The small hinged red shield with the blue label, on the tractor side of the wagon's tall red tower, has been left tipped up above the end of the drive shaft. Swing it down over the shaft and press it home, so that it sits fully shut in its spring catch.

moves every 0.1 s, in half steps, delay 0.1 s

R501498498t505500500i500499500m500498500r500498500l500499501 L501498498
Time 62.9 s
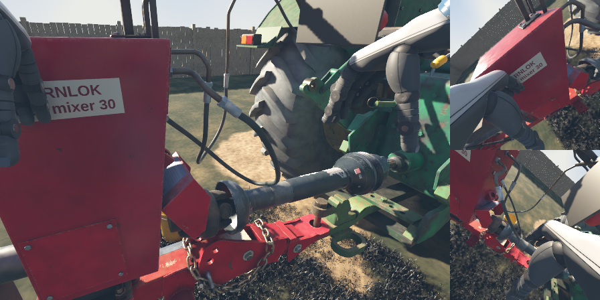C524 R570535359500600500458500591136t521485675i530648677m506649678r482650673l460647646e677533347 L433527332500600500543500409136t521516675i530351677m506351678r482350673l460353646e388517222

Rt507505501i501502499m500485501r500488502l499490505
Rt504509502i501485504m499485501r498485503l496487507
Rt502513502i504485504m498488502r495485502l496487506
Rt501515501i504485504m499485500r495484501l497487505
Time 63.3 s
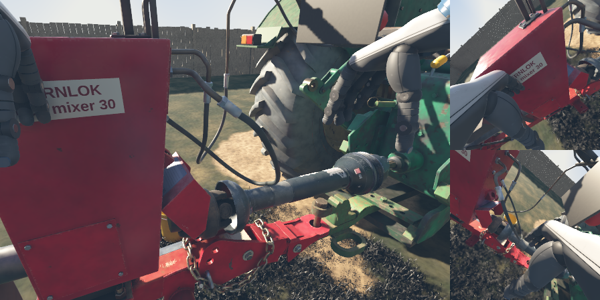C524 R570535359500600500458500591130t527490676i531645678m505637679r482639675l458638651e677533347 L433527332500600500543500409136t521516675i530351677m506351678r482350673l460353646e388517222

Rt502514500i502485502m501485499r497485501l497486504
Rt502513499i500485502m501485499r500485500l498486504
Rt501509499i499485501m501486498r501485499l498486503
Ri499485500m501486497r502485499l499486502
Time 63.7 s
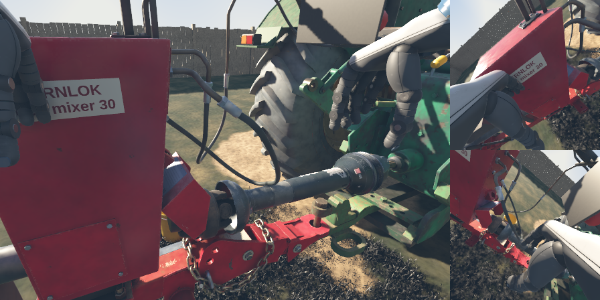C524 R570535359500600500458500591087t529510677i534620683m505617679r477616676l454618657e677533347 L433527332500600500543500409136t521516675i530351677m506351678r482350673l460353646e388517222

Ri498485500m501486497r502486498l500486501
Ri498485499m500486496r502486497l502487501
Ri499486498m500487495r502486497l504488500
Ri499486498m500487495r502486496l505488499
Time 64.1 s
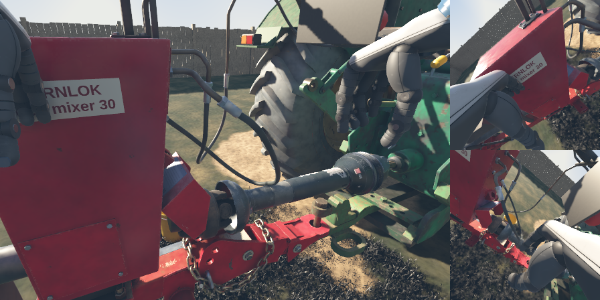C524 R570535359500600500458500591064t529513677i532600682m506598674r480597673l454600659e677534347 L433527332500600500542500409136t521516675i530351677m506351678r482350673l460353646e388517222

Ri499489498m501487494r502487495l505488499
Ri499490499m501488494r502487495l505488498
Ri499490498m500488493r502487494l505488497
R502496496i499490498m500489493r501488494l505489497
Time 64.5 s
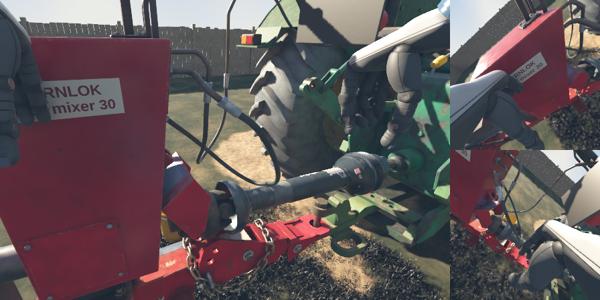C524 R570535359500600500458500591050t529513677i531587680m507583667r482581667l460586658e677534347 L433527332500600500542500409136t521516675i530351677m506351678r482350673l460353646e388517222

Rm500489492r501488493l505489496
R502496496m501489492r501489493l504489496
Rm501490492r502489492l504489495
Rm500490491r502490492l504489495
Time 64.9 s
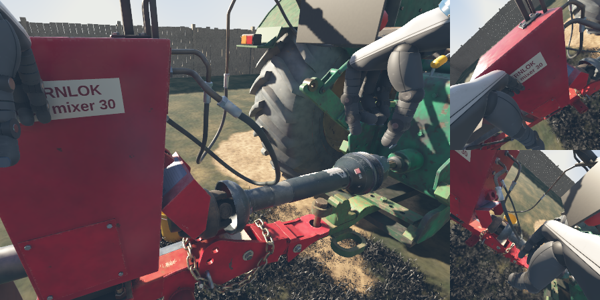C524 R570535359500600500458500591037t529513677i530577678m507568657r484565659l466570653e677533347 L433527332500600500542500409136t521516675i530351677m506351678r482350673l460353646e388517222

Rm500491491r501490491l505490494
R502502496m500491491r501490491l505490494
R500512496t500499500m500492490r501491491l505491494e513490495
R495526496t500498501m500493490r501492490l504493494e528478490
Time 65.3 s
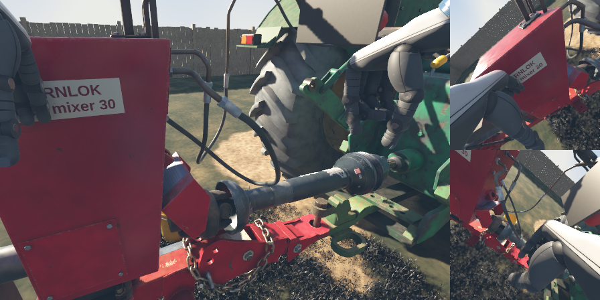C524 R570535359500600500458500591030t529513677i530577678m507554643r486550646l471555645e677533347 L433527332500600500542500409136t521516675i530351677m506351678r482350673l460353646e388517222

R489544495m500493490r501492490e531474487
R477560497m500494490r501493490l504498497e516494492
R465574501t500499500m501495490r501493490l504499497
R452580506501500503500m501497492r501495491l504499497
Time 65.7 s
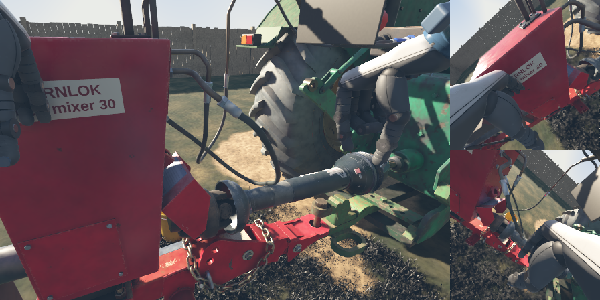C524 R568543359501600500458501591028t529511678i530577678m507546631r487541635l472549640e682530345 L433527332500600500542500409136t521516675i530351677m506351678r482350673l460353646e388517222

R438582509506498502500t500501500m500499494r501497492l504499497
R430580507513496505500t500503499m500500495r500498494l504499497
R420572504520494508500m500501496r500499494l504499497 L502498496
R416564499525494513500m500501496r500500495l504500497
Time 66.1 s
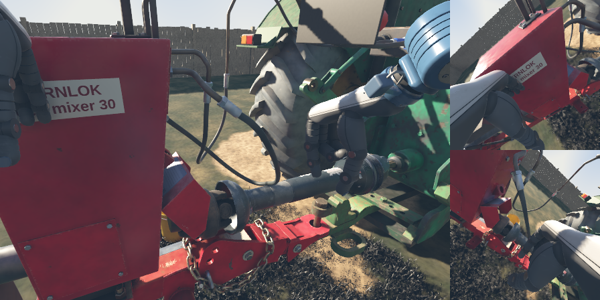C524 R554562361499600504456496590025t529513677i530577678m508543621r488537624l473546635e674540347 L433527332500600500542500409136t521516675i530351677m506351678r482350673l460353646e388517222

R413556496531492515500m500501496r500500495l504500497
R412550492533490514500m500501496r500500495l504500497
R416542489535490515500m500502496r500500495l504499496
R417534487534490517500m500502496r500500495l504499496
